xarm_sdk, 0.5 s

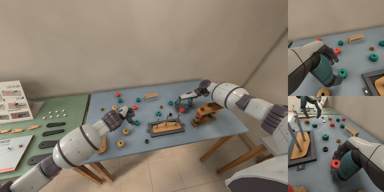R 619 -477 806, -32 27 -91, 65 76 0, 31, tips 22 33 153, 34 84 154, 8 85 154. L 602 -70 858, 1 -43 -90, -100 -1 -1, 50, tips 21 -23 153, 34 -93 155, 9 -94 154. Camera 138 -22 1528, 69 -19 -70, -27 -96 0
right.set_servo_cartesian([619.0, -476.7, 805.6, -179.8, -24.9, 139.5])
right.set_gripper_position(222)
right.move_thumb(21.6, 32.9, 152.6)
right.move_index(34.2, 83.6, 154.1)
right.move_middle(8.4, 85.1, 154.0)
left.set_servo_cartesian([602.3, -70.4, 858.1, -179.7, -25.3, -89.7])
left.set_gripper_position(360)
left.move_thumb(21.4, -22.6, 152.8)
left.move_index(33.5, -93.3, 154.7)
left.move_middle(9.4, -93.5, 154.3)

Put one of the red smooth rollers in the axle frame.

right.set_servo_cartesian([615.1, -467.7, 859.1, -179.8, -25.0, 140.5])
right.set_gripper_position(123)
right.move_thumb(22.6, 46.4, 149.7)
right.move_index(32.6, 76.9, 152.4)
right.move_middle(8.7, 77.2, 151.4)
left.set_gripper_position(363)
left.move_thumb(21.5, -22.1, 153.2)
left.move_index(33.6, -93.0, 154.8)
left.move_middle(9.7, -93.6, 154.5)
